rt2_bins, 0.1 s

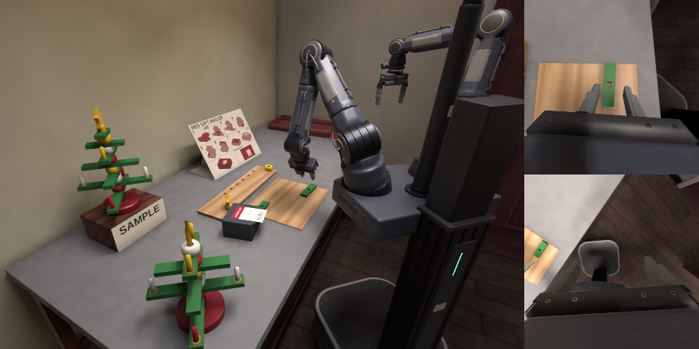R 407 -181 376, 0 0 -100, 0 -100 0, 110. L 325 238 102, 36 -44 -82, -77 -64 0, 40. Base. Camera -653 719 656, 86 -24 -45, -28 -96 -1

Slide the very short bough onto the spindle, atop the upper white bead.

0 128 128 128 128 128 128 0 128 128 122 128 128 128 163 128 128 128
